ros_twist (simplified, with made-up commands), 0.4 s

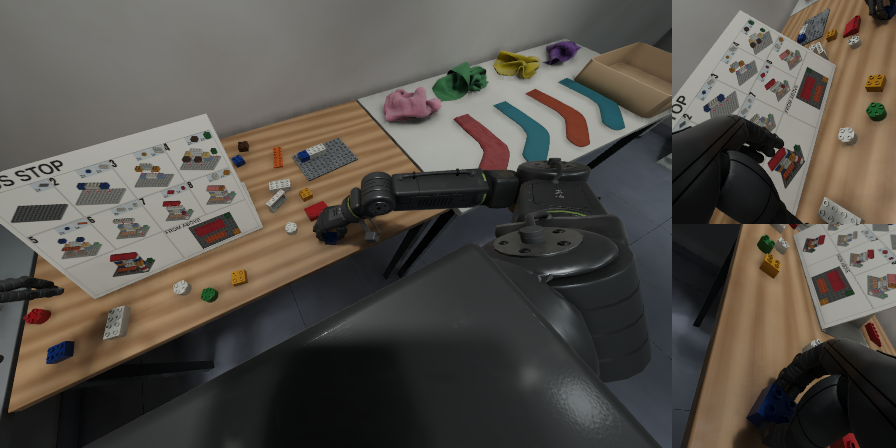R 365 -141 20, 0 0 -100, 48 87 0, 26, tips 13 21 104, 20 60 105, 5 59 105, -8 34 53, -17 33 48. L 359 372 191, 0 -1 -100, -76 64 0, 81, tips 13 10 103, 18 -89 104, 3 -90 105, -11 -90 102, -24 -88 86. Base. Camera 112 -29 559, 45 -23 -86, -45 -90 0

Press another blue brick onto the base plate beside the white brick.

right_twist: {linear: {x: 0.057, y: -0.035, z: 0.113}, angular: {x: 0.00, y: 0.00, z: -0.25}}
right_gripper: {position: 0.011}
right_thumb: {thumb_x: 0.000, thumb_y: 0.000, thumb_z: 0.000}
right_index: {index_x: 0.000, index_y: 0.000, index_z: 0.000}
right_middle: {middle_x: 0.000, middle_y: 0.000, middle_z: 0.000}
right_ring: {ring_x: 0.000, ring_y: 0.000, ring_z: -0.006}
right_little: {little_x: -0.001, little_y: 0.000, little_z: -0.005}
left_twist: {linear: {x: 0.000, y: 0.000, z: 0.000}, angular: {x: 0.00, y: 0.00, z: 0.00}}
left_gripper: {position: 0.081}
left_thumb: {thumb_x: 0.000, thumb_y: 0.000, thumb_z: 0.000}
left_index: {index_x: 0.000, index_y: 0.000, index_z: 0.000}
left_middle: {middle_x: 0.000, middle_y: 0.000, middle_z: 0.000}
left_ring: {ring_x: 0.000, ring_y: 0.000, ring_z: 0.000}
left_little: {little_x: 0.000, little_y: 0.000, little_z: 0.000}
cmd_vel: {linear: {x: 0.000, y: 0.000}, angular: {z: 0.000}}
